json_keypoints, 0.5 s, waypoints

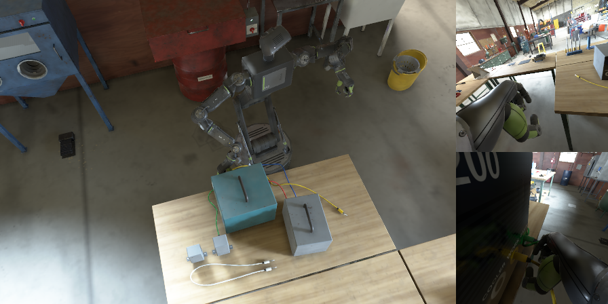R 463 -512 51, 50 -10 -86, -15 -99 2, 16, tips 17 25 107, 17 68 106, 7 44 71, -10 40 65, -22 40 57. L 400 301 337, 34 -24 -91, -91 -33 -26, 15, tips 17 -26 107, 17 -68 108, 6 -43 75, -10 -40 67, -21 -39 59. Base. Camera 1391 -797 2040, -48 17 -86, 42 91 -6
{"right": {"points": [403.0, -500.1, 154.9, 465.4, -494.0, 51.0, 460.0, -529.6, 51.9], "thumb": [17.3, 25.0, 107.2], "index": [17.3, 68.0, 106.3], "middle": [6.6, 44.0, 71.2], "ring": [-9.9, 39.8, 65.2], "little": [-21.7, 40.0, 56.6]}, "left": {"points": [358.9, 330.0, 445.6, 384.2, 294.9, 332.3, 416.1, 306.3, 341.3], "thumb": [17.3, -25.8, 106.5], "index": [17.2, -68.3, 107.9], "middle": [6.3, -43.4, 74.7], "ring": [-10.0, -39.8, 66.6], "little": [-21.4, -39.4, 59.5]}, "base": [0.0, 0.0, 0.000]}

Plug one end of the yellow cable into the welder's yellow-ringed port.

{"right": {"points": [398.5, -501.0, 171.5, 460.6, -493.3, 67.3, 455.0, -531.2, 68.2], "thumb": [17.3, 25.0, 106.6], "index": [16.7, 72.6, 108.6], "middle": [6.6, 44.0, 73.9], "ring": [-10.1, 40.2, 66.3], "little": [-20.8, 38.9, 59.6]}, "left": {"points": [359.6, 329.3, 445.6, 384.9, 294.3, 332.2, 416.8, 305.7, 341.3], "thumb": [17.3, -25.9, 106.5], "index": [17.1, -68.2, 107.9], "middle": [6.3, -43.3, 74.7], "ring": [-10.0, -39.8, 66.5], "little": [-21.1, -39.4, 59.2]}}
